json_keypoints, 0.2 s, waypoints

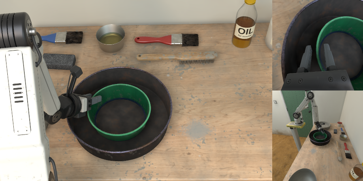R 518 -63 56, 66 -48 -58, -41 -87 26, 27. Camera -230 -249 1044, 62 4 -79, 2 -100 -4
{"arm": {"points": [439.7, -4.8, 125.7, 527.9, -42.3, 49.9, 508.9, -83.0, 62.1]}}

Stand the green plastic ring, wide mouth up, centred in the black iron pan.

{"arm": {"points": [439.8, -4.8, 125.9, 529.5, -38.7, 48.8, 507.0, -86.7, 63.3]}}
